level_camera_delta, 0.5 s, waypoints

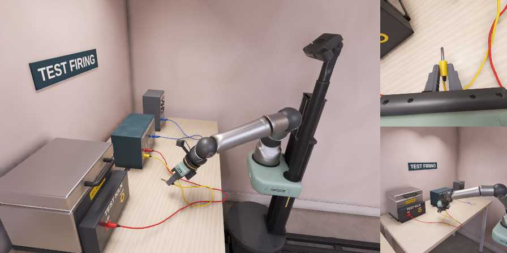R -45 591 694, -57 81 9, 49 25 84, 14. Base. Camera 658, 2 44 90, 100 -6 0

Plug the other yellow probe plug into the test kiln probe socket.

R431499409492456509486 B500500500
